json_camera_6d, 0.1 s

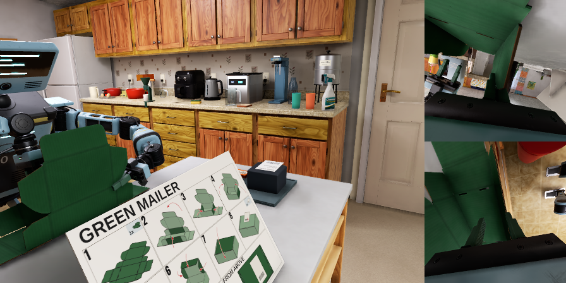R -559 150 941, 23 97 11, -81 13 57, 44. L -332 151 992, -52 47 -71, 84 13 -52, 2. Base. Camera 469, -3 -97 -25
{"right": {"position": [-0.559, 0.150, 0.941], "rotation": [-0.539, 0.224, -0.812, -0.810, 0.127, 0.573], "gripper": 0.044}, "left": {"position": [-0.332, 0.151, 0.992], "rotation": [0.151, 0.871, 0.468, 0.843, 0.134, -0.521], "gripper": 0.002}, "base": [0.000, 0.000, 0.000]}

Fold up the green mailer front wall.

{"right": {"position": [-0.558, 0.150, 0.941], "rotation": [-0.539, 0.224, -0.812, -0.810, 0.126, 0.573], "gripper": 0.044}, "left": {"position": [-0.332, 0.152, 0.992], "rotation": [0.152, 0.871, 0.467, 0.843, 0.132, -0.521], "gripper": 0.000}, "base": [0.001, 0.004, -0.006]}
